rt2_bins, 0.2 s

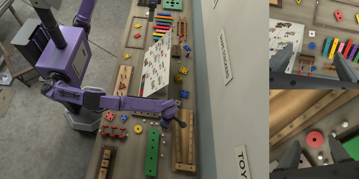R 702 -302 57, 17 -7 -98, -36 -93 0, 63. L 530 320 303, 0 0 -100, 0 100 0, 94. Base. Camera 551 -605 950, -6 49 -87, 99 14 1

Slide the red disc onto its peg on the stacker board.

0 128 129 126 128 128 128 85 128 128 128 128 128 128 0 128 128 128
